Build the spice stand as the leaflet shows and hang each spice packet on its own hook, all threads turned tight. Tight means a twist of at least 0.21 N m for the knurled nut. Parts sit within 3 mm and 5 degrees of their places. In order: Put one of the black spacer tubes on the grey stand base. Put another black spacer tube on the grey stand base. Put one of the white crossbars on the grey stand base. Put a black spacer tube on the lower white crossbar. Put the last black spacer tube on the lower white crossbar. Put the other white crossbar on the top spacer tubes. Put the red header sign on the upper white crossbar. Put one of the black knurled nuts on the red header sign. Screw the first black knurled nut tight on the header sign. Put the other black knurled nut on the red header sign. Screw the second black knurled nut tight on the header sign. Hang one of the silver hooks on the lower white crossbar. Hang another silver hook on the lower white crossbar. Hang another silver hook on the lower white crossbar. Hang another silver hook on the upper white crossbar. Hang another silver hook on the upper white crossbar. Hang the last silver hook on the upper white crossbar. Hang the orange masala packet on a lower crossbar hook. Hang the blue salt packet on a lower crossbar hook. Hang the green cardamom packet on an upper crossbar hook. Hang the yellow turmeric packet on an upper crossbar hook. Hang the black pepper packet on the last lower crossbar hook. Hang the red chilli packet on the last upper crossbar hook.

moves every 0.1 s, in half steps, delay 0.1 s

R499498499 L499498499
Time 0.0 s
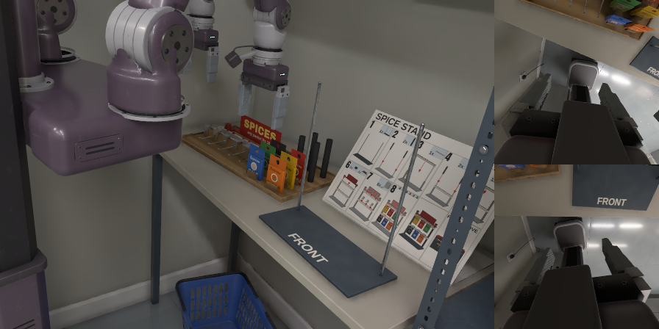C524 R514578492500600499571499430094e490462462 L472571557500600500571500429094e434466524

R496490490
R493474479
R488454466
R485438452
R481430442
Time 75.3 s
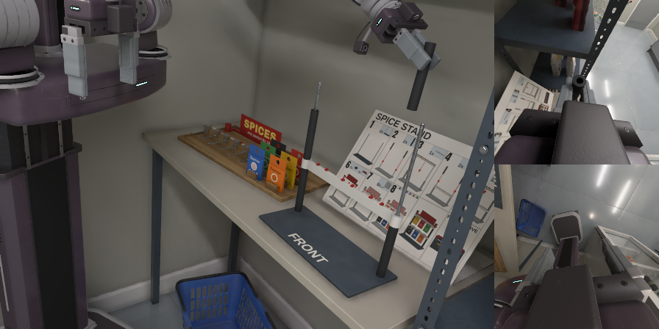C524 R447547422500600500452500412094e398448449 L589530461545550426415500448019e500477519

hold
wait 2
L497498500
hold
L496498501
hold
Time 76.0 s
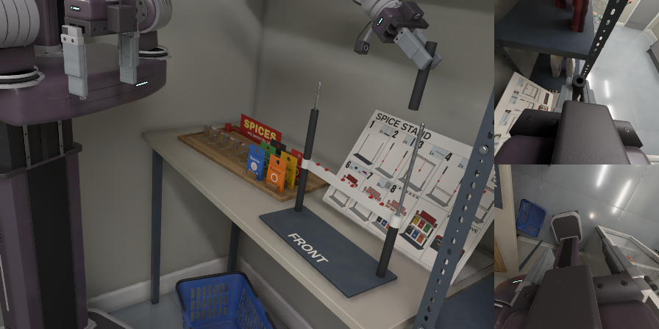C524 R447547422500600500452500412094e398448449 L589530461545550426415500448019e499477519

hold
hold
L498496482
L498496462499502499500
L499498446
L501498442
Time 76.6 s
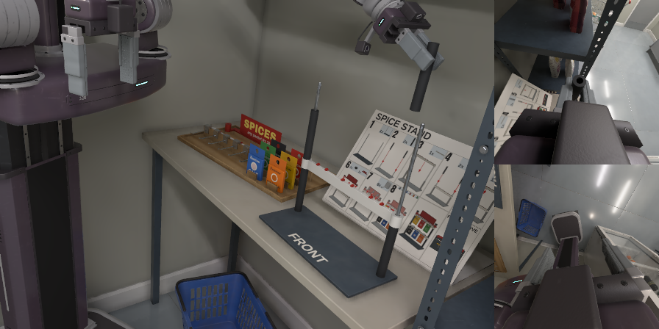C524 R447547422500600500452500412094e398448449 L589530456545549426414500448019e500479516

L499508458
L497514480
L496518496499500499500
L499518501
L499512501
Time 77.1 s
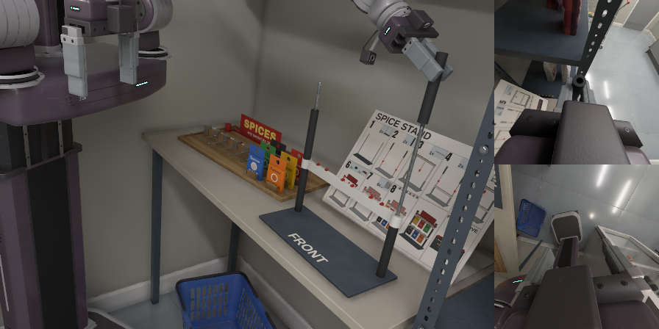C524 R447547422500600500452500412094e398448449 L589533448545548425414500448019e502483513

hold
hold
hold
hold
hold
L497520503
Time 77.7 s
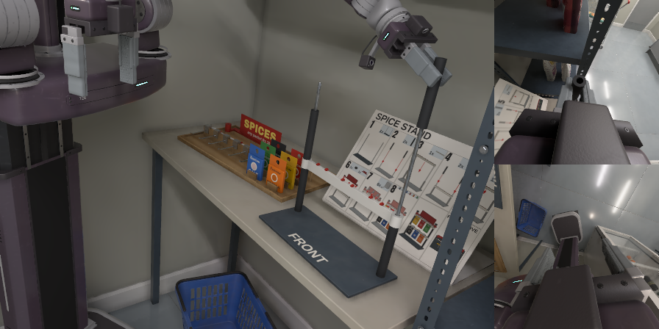C524 R447547422500600500452500412094e398448449 L590534448545549425414500448019e502483513

L497546503
L497570503
L496584501
L496592501
L497594503
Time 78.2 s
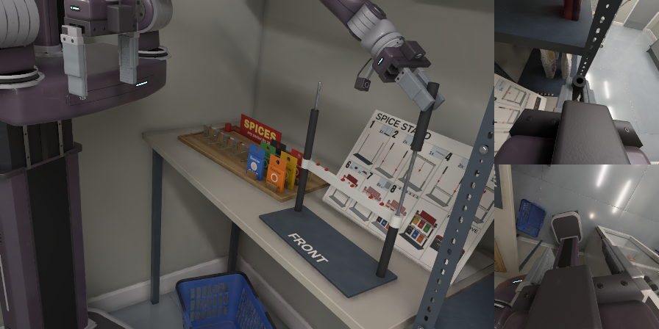C524 R447547422500600500452500412094e398448449 L590554448545549425414500449019e506492511

L496594504
L496590504
Re501498499 L497584506e511566497
L497570506
L497552506
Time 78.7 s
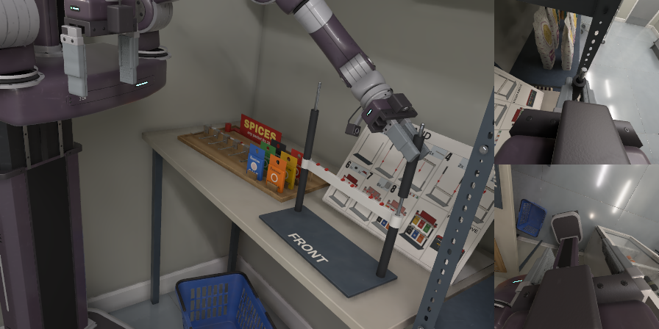C524 R447547422500600500452500412094e398447449 L590576448545549425414500449019e510509510

L497534506
L497514506
hold
hold
L497498506499500499517
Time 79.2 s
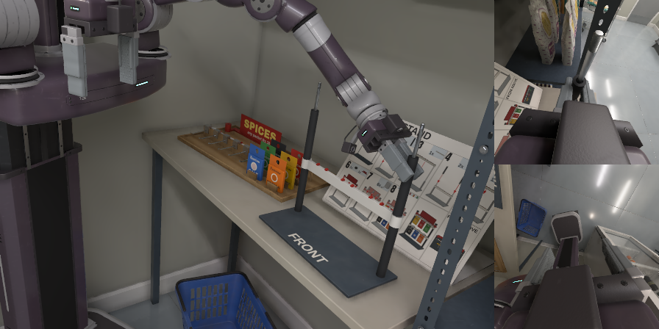C524 R447547422500600500452500412094e398447449 L590582448545549425414500449019e511513510

hold
L496496504
hold
hold
hold
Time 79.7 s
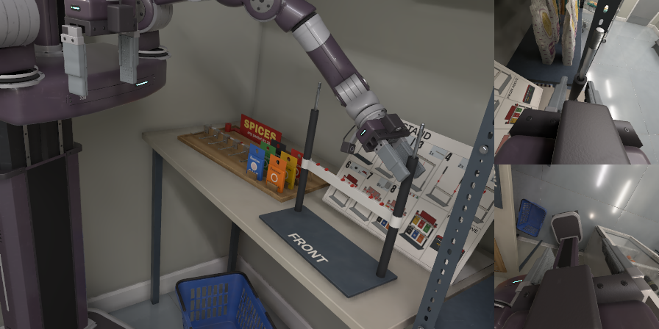C524 R447547422500600500452500412094e398447449 L589582448545549425414501449036e511513510

hold
L486488520
L475478543
L473474557503502503500
L474476564506508503500
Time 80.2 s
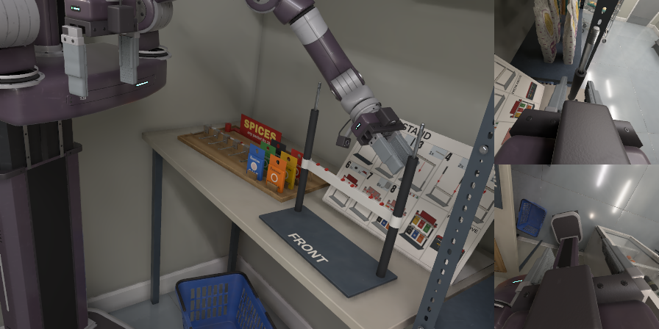C524 R447547422500600500452500412094e398447449 L585578457544550425414501450036e509506514

L480480584510514504500
L486484601513518507500
L490488610514514508500
L489496612511510508500
L485502611510506507500
